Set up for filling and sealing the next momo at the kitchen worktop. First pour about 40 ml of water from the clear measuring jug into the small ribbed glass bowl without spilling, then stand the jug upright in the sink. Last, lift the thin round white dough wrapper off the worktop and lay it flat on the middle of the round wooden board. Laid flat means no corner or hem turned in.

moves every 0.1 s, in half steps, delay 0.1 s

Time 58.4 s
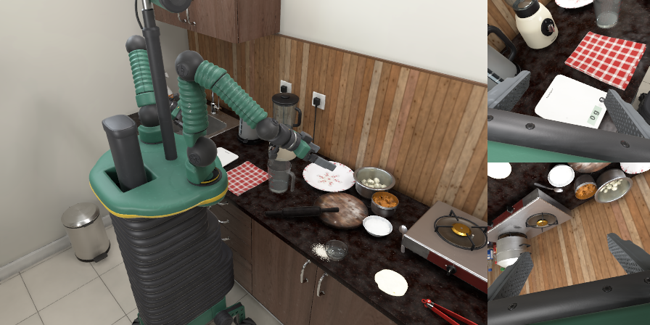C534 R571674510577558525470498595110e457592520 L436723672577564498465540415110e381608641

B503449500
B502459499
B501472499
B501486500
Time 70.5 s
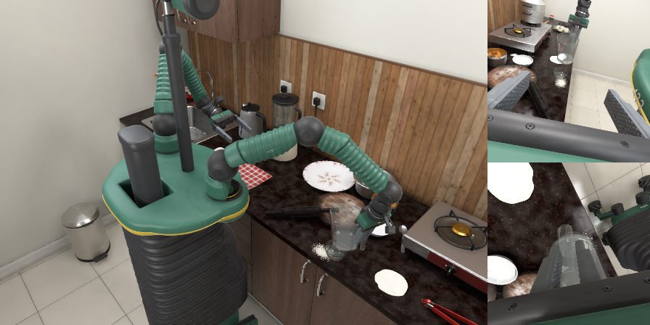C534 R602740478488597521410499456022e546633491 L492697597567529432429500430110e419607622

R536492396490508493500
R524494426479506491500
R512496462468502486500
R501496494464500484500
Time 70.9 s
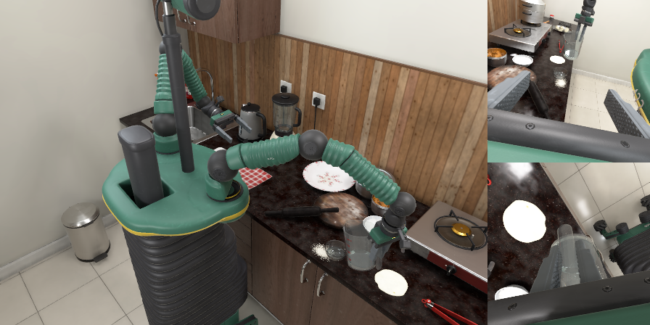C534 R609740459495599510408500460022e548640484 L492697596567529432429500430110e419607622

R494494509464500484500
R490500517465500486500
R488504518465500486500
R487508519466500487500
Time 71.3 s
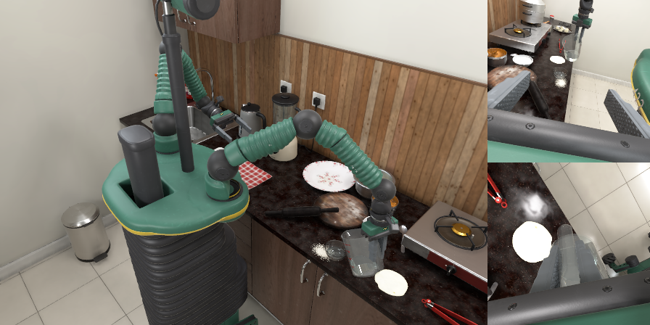C534 R609741460507598483408500461022e545631498 L492697597567529432429500430110e419607623

R488508521470500489500
R490508517477500492500
R492502513485500493500
R493498507492500496500
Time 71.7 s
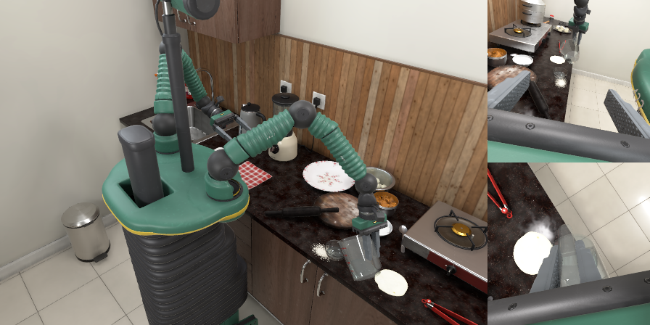C534 R607744463515592464408500461022e544631515 L492697597567529432429500430110e419607622

hold
hold
hold
hold
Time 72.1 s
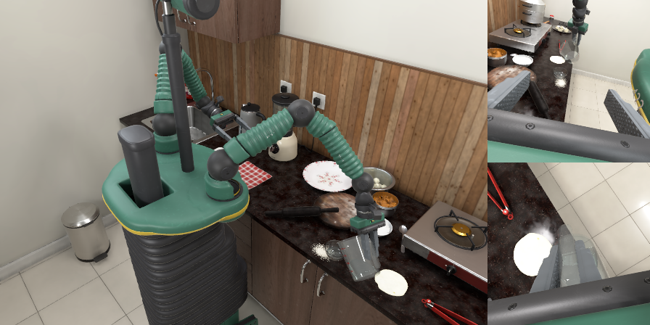C534 R607744463516591462408500461022e543631519 L492697597567529432429500430110e419607622

hold
R497494502
R495494503
R494494505
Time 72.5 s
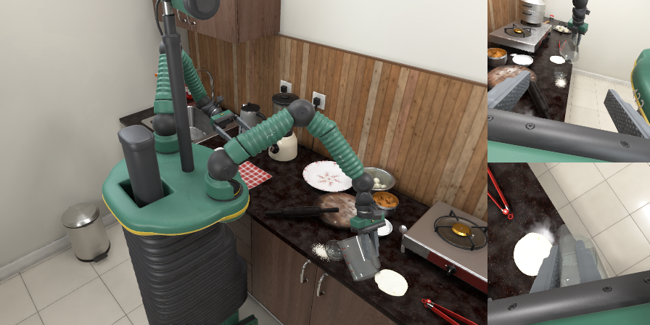C534 R607744464516591462408500461022e543631519 L492697597567529432429500430110e419607622

hold
hold
hold
R490504507490500497500
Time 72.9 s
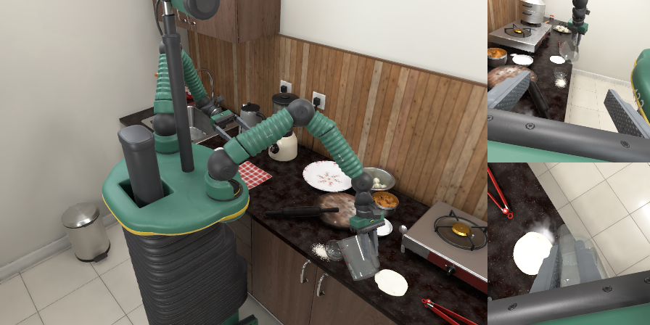C534 R607744464516591462408500461022e543631519 L492697597567529432429500430110e419607622

R482512513481498491500
R481510521476498490500
R483502527474500491500
R485496528473500490500
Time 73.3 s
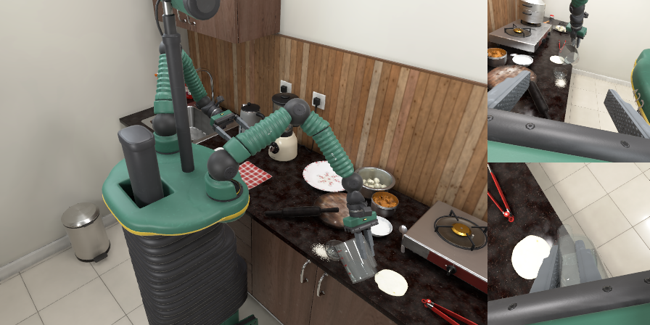C534 R604747467522584451408500460022e541635530 L492697597567529432429500430110e419607622

R486494525475500489500
R486488522479500491500
R490484520480500492500
R492482516483500493500
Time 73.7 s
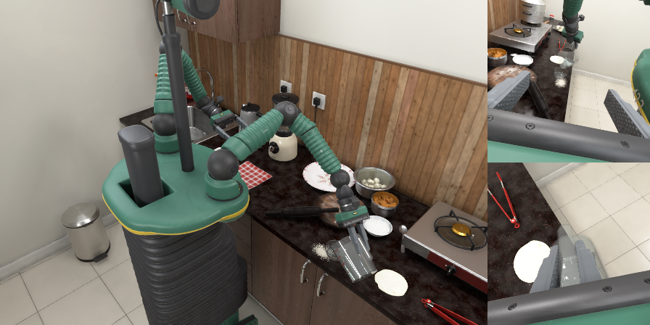C534 R602746472528573437408500460022e534647549 L492697597567529432429500430110e419607622

R492484513485500493500
R493486510489500495500
R493488507493500497500
R495490503496500498500
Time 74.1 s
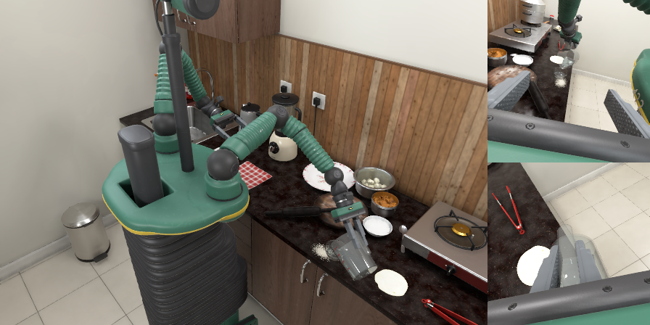C534 R601743475531565430408500460022e527655559 L492697597567529432429500430110e419607622

hold
hold
hold
hold
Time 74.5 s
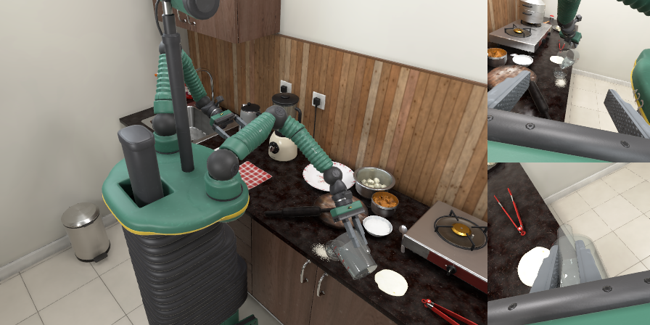C534 R601743475531564430408500460022e526656560 L492697597567529432429500430110e419607622

hold
R498498497
hold
hold
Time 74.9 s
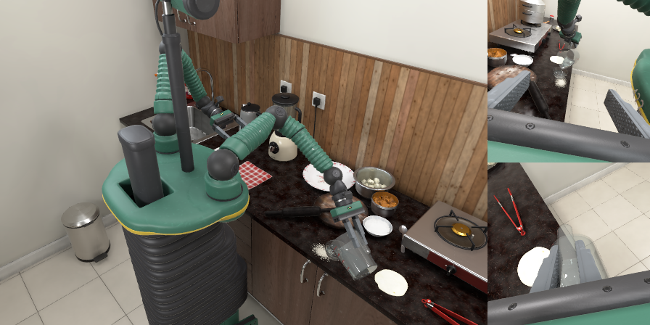C534 R601743475531564430408500460022e526656560 L492697597567529432429500430110e419607622

R499496498
hold
hold
hold
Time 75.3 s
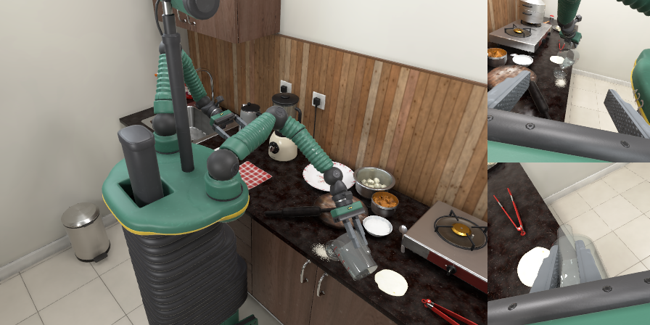C534 R601743475531564430408500460022e526656560 L492697597567529432429500430110e419607622

R496494501497500500500
R497494502
R497494502
R498494501499500498500
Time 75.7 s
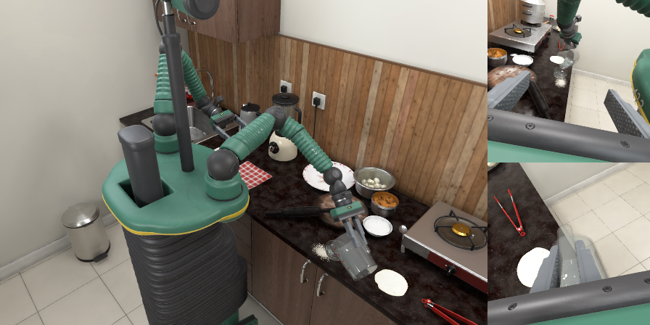C534 R601743475531563429408500460022e525657561 L492697597567529432429500430110e419607622

hold
hold
hold
hold
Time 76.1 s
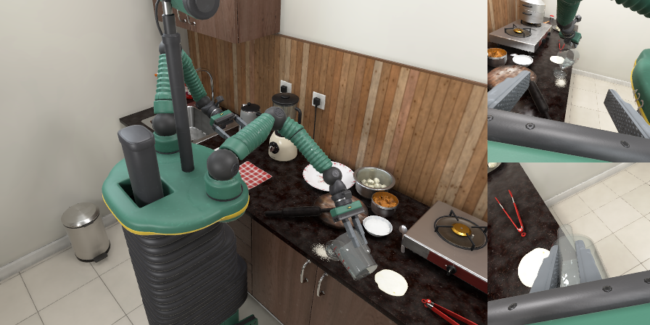C534 R601743475531562429408500460022e525657561 L492697597567529432429500430110e419607622

R495492503496500498500
hold
R499500496504502502500
R504512482515502507500
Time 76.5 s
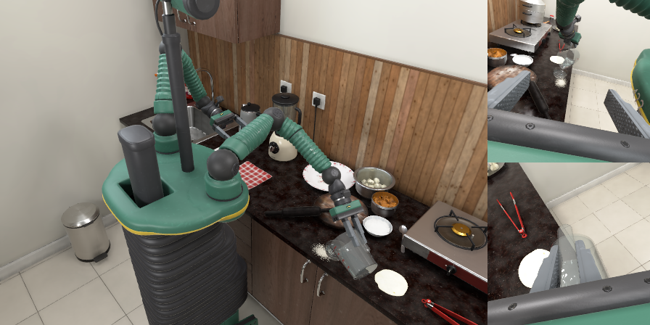C534 R600742476532561428408500460022e524659562 L492697597567529432429500430110e419607622

R509522471524500510500
R510522466531500512500
R512512465534500513500
R513496466534500513500
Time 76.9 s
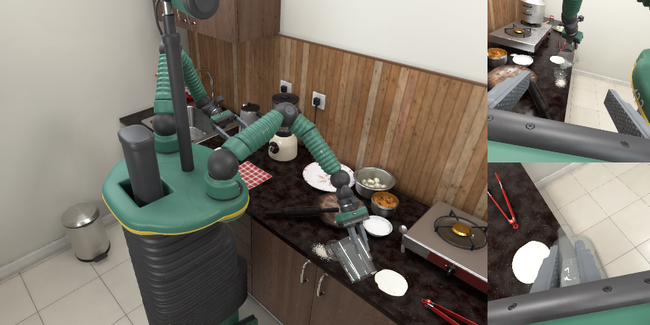C534 R602747471525576440408499461022e534648550 L492697597567529432429500430110e419607622

R512488469533498511500
R510484473529498509500
R506484481523500508500
R503486488516500506500
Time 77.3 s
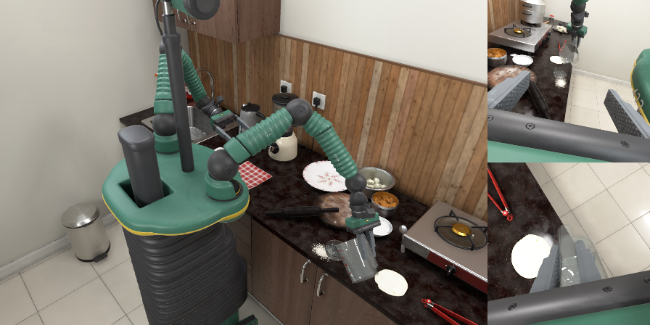C534 R605746464518589458408500460022e542634526 L492697597567529432429500430110e419607622

R501490494
R497494500503500500500
hold
hold
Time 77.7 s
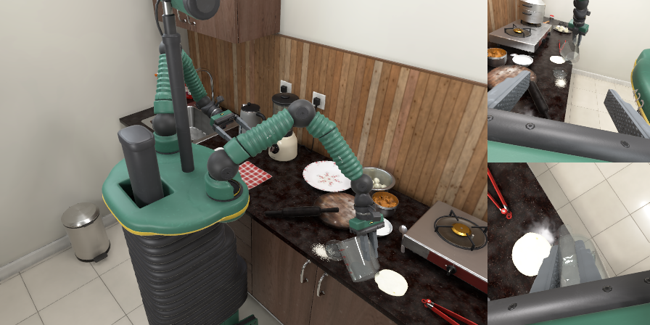C534 R606745463517591463408500460022e543631518 L492697597567529432429500430110e419607622

R496494501
hold
hold
R496494501
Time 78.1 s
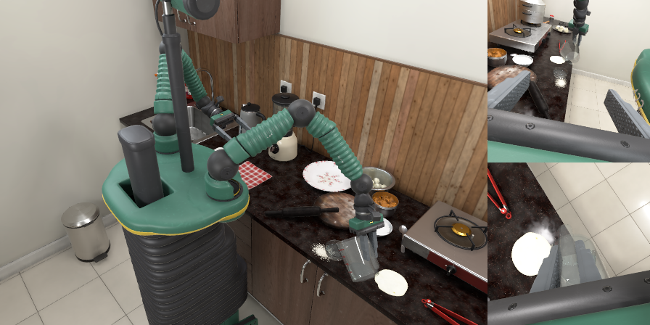C534 R606745463517591462408500460022e543631518 L492697597567529432429500430110e419607622

hold
hold
R496494501
hold
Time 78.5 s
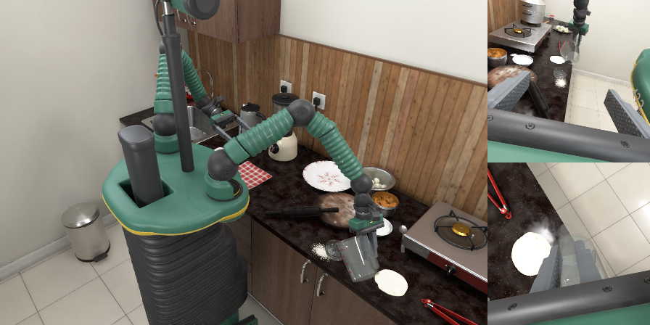C534 R606745463517591462408500460022e543631518 L492697597567529432429500430110e419607622

hold
R498490494511500505500 L481496508501494502500
R499486488521500509500 L467494519501488502500
R501482477531500512500 L451492525502482503500
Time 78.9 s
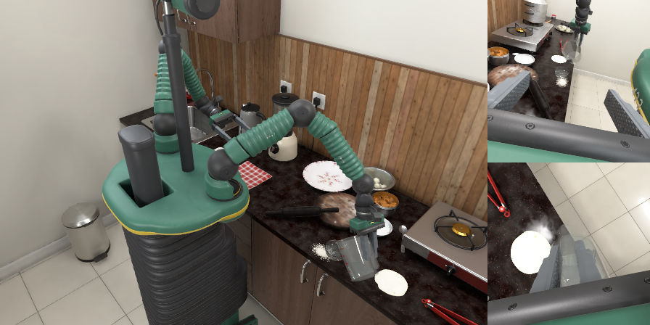C534 R606744463514593466408499460022e543630516 L490697599569530434431500428110e419606622

R500480476537500513500 L441492528501478504500
R497478482538500515500 L437492533501476504500
R492478499537500513500 L437492535502476506500
R472484537533498511500 L436492538502476506500
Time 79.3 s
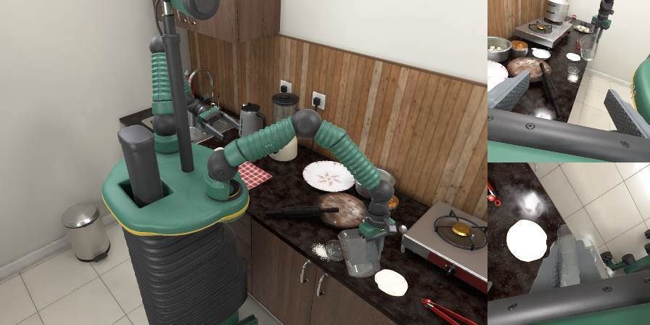C534 R606741459503600491408499460022e545630497 L478696605578533446443499418110e412602615

R455488574527496510500 L438494540501476504500
R442492601520494510500 L434494542501476504500
R439494610516494508500 L432494542501476504500
R437498612513496508500 L432492539502478506500
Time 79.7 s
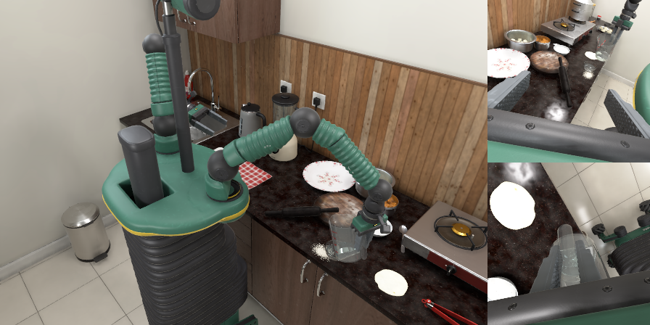C534 R597740474496600508410500457022e542626493 L466695612585537461459498409110e407599608

R439498608513496508500 L434492538502478506500
R440498605513494508500 L435492537502476506500
R440498605513494508500 L437492535501476504500
R441500606513494508500 L435492537501476504500
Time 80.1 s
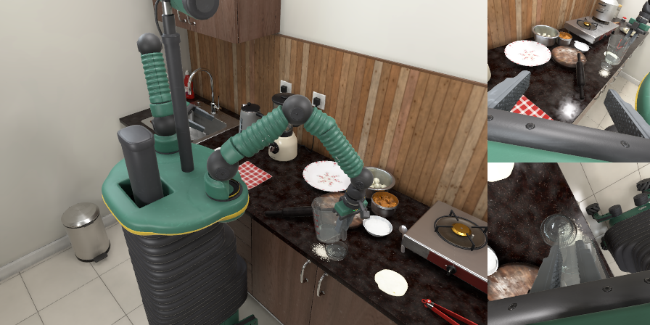C534 R585741497491598516411499454022e538619500 L452693620589540477476498403110e404597602

R441498606513494508500 L434492538502476506500
R439498608515494507500 L433494541502476506500
R440498605513496505500 L434492538502476506500
R440498605513496508500 L434492538501476504500
